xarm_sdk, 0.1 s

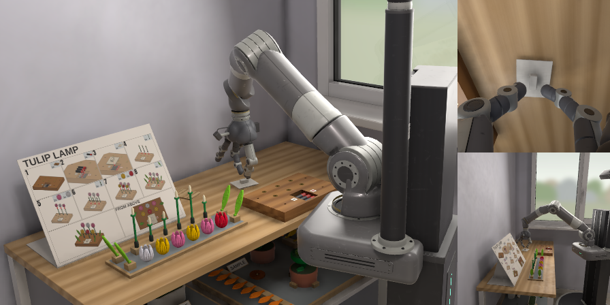R 559 -379 853, -1 1 -100, 83 -56 -1, 21, tips 0 -24 176, 30 124 157, 0 21 178, -30 125 157. Base. Camera -342 1381 1608, 45 -83 -33, -89 -46 -6
arm.set_servo_cartesian([558.8, -378.7, 852.7, -179.3, -0.1, 55.7])
arm.set_gripper_position(120)
arm.move_thumb(0.0, -23.6, 175.7)
arm.move_index(30.3, 124.4, 157.2)
arm.move_middle(0.0, 21.2, 177.8)
arm.move_ring(-30.3, 124.7, 156.7)
base.move(0.0, 0.0, 0.0)

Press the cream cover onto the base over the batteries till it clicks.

arm.set_servo_cartesian([558.0, -377.6, 839.5, -178.8, 0.1, 55.3])
arm.set_gripper_position(122)
arm.move_thumb(0.0, -23.0, 176.2)
arm.move_index(30.3, 124.7, 157.0)
arm.move_middle(0.0, 20.7, 178.2)
arm.move_ring(-30.3, 124.3, 156.3)
